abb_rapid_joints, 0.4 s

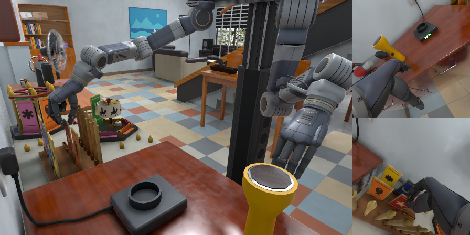R joints 29 65 -77 57 40 -51 34, 699 -198 901, 6 0 -100, 100 0 6, 5, tips 15 37 125, 24 56 126, 7 56 126, -9 40 66, -22 39 59. L joints 28 1 22 117 27 -92 -43, 351 379 894, 0 0 -100, -100 0 0, 96, tips 15 12 123, 21 -106 124, 4 -106 125, -13 -107 122, -28 -104 102. Torso joints 622. Base. Camera 829 547 1181, -59 -72 -37, -78 63 1
T_ROB_R: MoveAbsJ [29.0,64.8,-76.8,56.7,40.5,-50.6,34.1], vmax, fine, tool0;
T_ROB_R: g_MoveTo 4.5;
T_ROB_R: Set_thumb [14.9,36.5,124.7];
T_ROB_R: Set_index [24.4,56.3,126.1];
T_ROB_R: Set_middle [6.5,55.8,125.7];
T_ROB_R: Set_ring [-9.5,39.9,66.0];
T_ROB_R: Set_little [-21.6,39.4,59.4];
T_ROB_L: MoveAbsJ [28.3,1.2,21.9,117.2,27.1,-92.3,-42.8], vmax, fine, tool0;
T_ROB_L: g_MoveTo 96.0;
T_ROB_L: Set_thumb [15.1,12.0,123.1];
T_ROB_L: Set_index [21.1,-105.7,124.2];
T_ROB_L: Set_middle [4.0,-106.2,125.3];
T_ROB_L: Set_ring [-12.5,-106.9,121.5];
T_ROB_L: Set_little [-28.1,-104.4,102.2];
Set_torso [621.6];
Set_base [0.0,0.0,0.0];

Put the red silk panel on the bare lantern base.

T_ROB_R: MoveAbsJ [29.0,64.6,-76.8,56.7,40.2,-50.4,34.3], vmax, fine, tool0;
T_ROB_R: g_MoveTo 0.4;
T_ROB_R: Set_thumb [15.7,47.3,121.4];
T_ROB_R: Set_index [22.7,48.7,124.1];
T_ROB_R: Set_middle [5.6,49.7,123.7];
T_ROB_R: Set_ring [-9.5,39.9,64.0];
T_ROB_R: Set_little [-21.0,39.4,58.4];
Set_base [0.0,-0.2,0.0];
